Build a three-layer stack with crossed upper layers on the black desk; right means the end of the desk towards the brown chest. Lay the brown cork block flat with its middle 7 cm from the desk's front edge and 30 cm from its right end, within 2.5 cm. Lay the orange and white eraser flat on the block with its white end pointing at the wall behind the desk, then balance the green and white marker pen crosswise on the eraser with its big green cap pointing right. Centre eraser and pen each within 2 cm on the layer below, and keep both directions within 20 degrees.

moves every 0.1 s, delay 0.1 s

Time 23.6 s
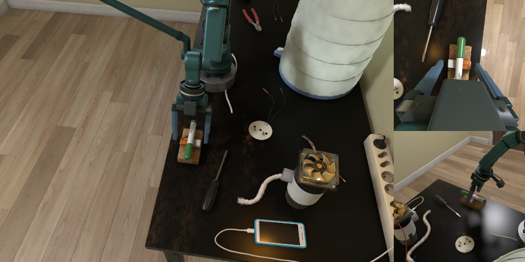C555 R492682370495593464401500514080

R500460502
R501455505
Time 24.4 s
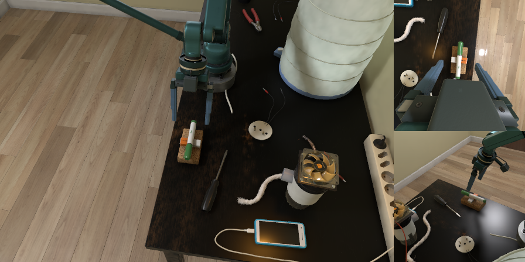C555 R493662372495593464401500514080

R500499500
hold
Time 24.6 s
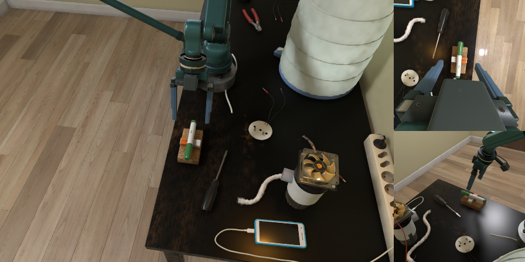C555 R493662372495593464401500514080

hold
hold
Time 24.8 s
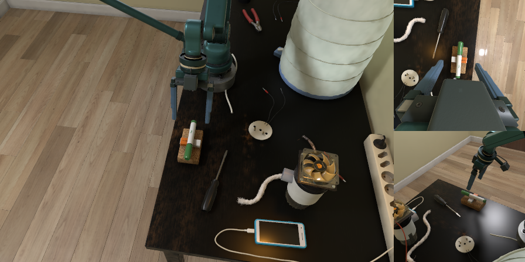C555 R493662372495593464401500514080

hold
hold
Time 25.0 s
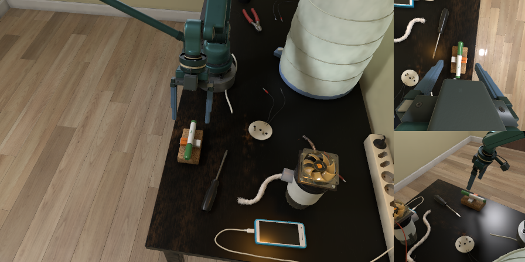C555 R493661372495593464401500514080

hold
hold
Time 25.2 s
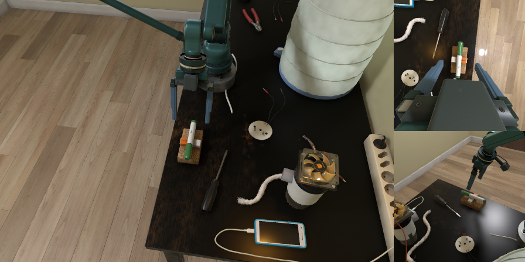C555 R493661372495593464401500514080

hold
hold
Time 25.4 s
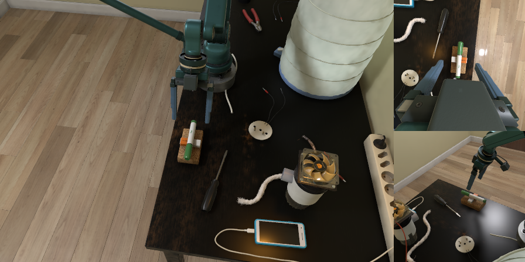C555 R493661372495593464401500514080

hold
hold
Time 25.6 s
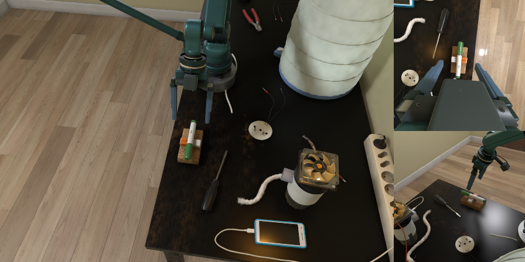C555 R493662372495593464401500514080

hold
hold
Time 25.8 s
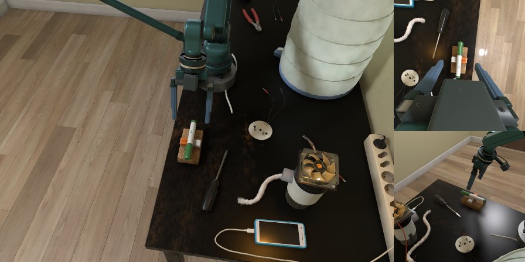C555 R493662372495593464401500514080

hold
hold
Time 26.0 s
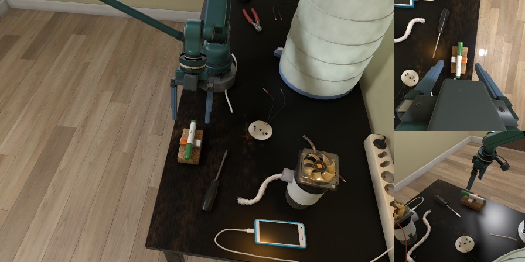C555 R493662372495593464401500514080

done
